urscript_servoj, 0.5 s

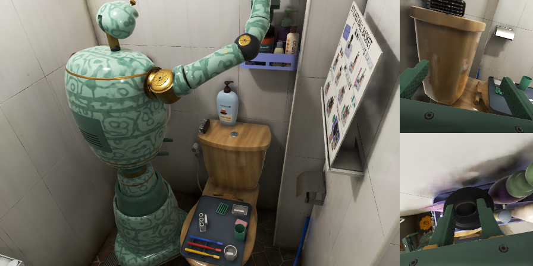R joints 128 51 -78 65 139 -127 -136, 564 -401 885, 46 15 -88, 30 -95 0, 31. L joints -11 3 -16 64 142 -70 54, 262 4 237, 46 -89 0, -89 -46 -1, 106. Torso joints 325. Base. Camera -608 -885 1228, 64 49 -60, 56 -83 -7
servoj([2.2331, 0.8948, -1.3599, 1.1342, 2.4209, -2.2132, -2.3665]) # right
rq_move(182) # right
servoj([-0.1981, 0.0501, -0.2772, 1.1203, 2.4708, -1.2218, 0.9395]) # left
rq_move(9) # left
set_torso([0.325])
set_base([0.000, 0.000, 0.0000])

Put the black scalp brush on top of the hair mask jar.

servoj([2.2260, 0.8984, -1.3608, 1.1431, 2.4172, -2.2126, -2.3660]) # right
rq_move(148) # right
